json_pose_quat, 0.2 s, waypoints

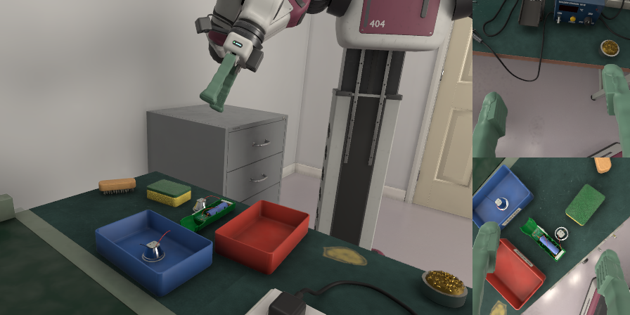R 442 -394 882, 28 -37 -88, -96 -7 -27, 100. L 532 227 876, 64 -32 -70, -21 -95 25, 100. Camera 1059 -255 966, -95 -14 -30, -16 99 5
{"right": {"position": [0.442, -0.394, 0.882], "rotation": [0.035, 0.692, -0.681, 0.238], "gripper": 0.100}, "left": {"position": [0.532, 0.227, 0.876], "rotation": [0.157, 0.919, -0.051, 0.358], "gripper": 0.100}}

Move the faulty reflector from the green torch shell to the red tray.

{"right": {"position": [0.442, -0.394, 0.868]}}
